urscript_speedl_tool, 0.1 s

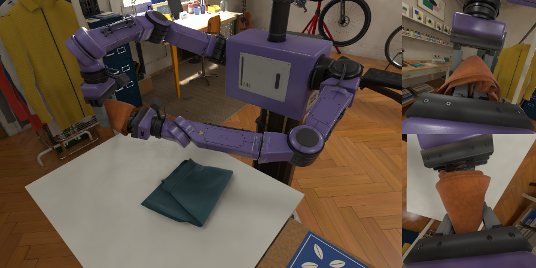R -294 398 625, 0 100 0, -18 0 -98, 52. L -278 388 620, -96 -21 18, 18 2 98, 12. Base. Camera 1567, -3 60 80, 100 5 0

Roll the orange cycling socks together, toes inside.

speedl(in_tool([0.000, 0.000, 0.000, 0.00, 0.00, 0.00]), a=5) # right
rq_move(76) # right
speedl(in_tool([0.000, 0.000, 0.000, 0.00, 0.00, 0.00]), a=5) # left
rq_move(219) # left
set_base([0.000, 0.000, 0.00])
